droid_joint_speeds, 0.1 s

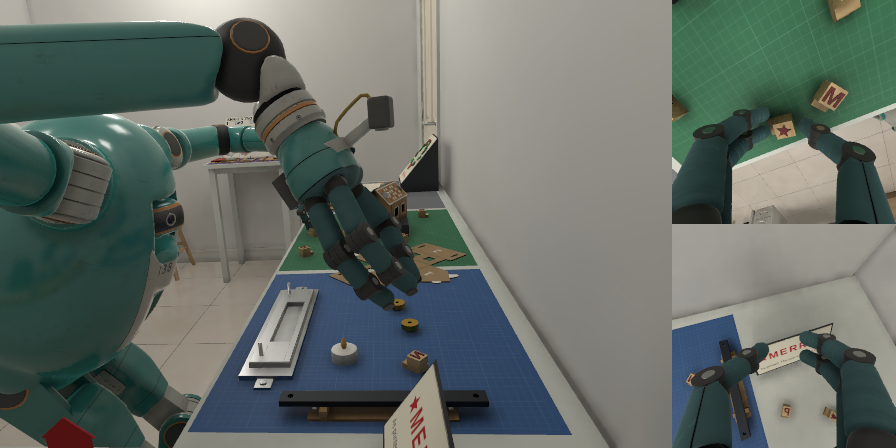R joints 94 120 -62 110 -100 69 -43, 497 -564 227, 49 -37 -79, -45 -88 13, 33, tips 0 -26 145, 12 25 147, -12 25 147. L joints 49 90 -22 113 -93 89 -93, 443 398 26, 2 2 -100, -63 -77 -3, 32, tips 0 25 146, 12 -24 147, -12 -24 147. Torso joints 385. Base. Camera 424 -937 379, 6 96 -26, 99 -8 -6

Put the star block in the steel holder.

[0.00, 0.00, 0.00, 0.00, 0.00, 0.00, 0.00, 0.73, 0.000, 0.000, 0.000, 0.000, 0.000, 0.000, 0.000, 0.000, 0.000, 0.00, 0.00, 0.00, 0.00, 0.00, 0.00, 0.00, 0.77, 0.000, -0.031, 0.005, 0.000, 0.022, -0.002, 0.000, 0.022, -0.002, 0.000, 0.000, 0.000, 0.00]
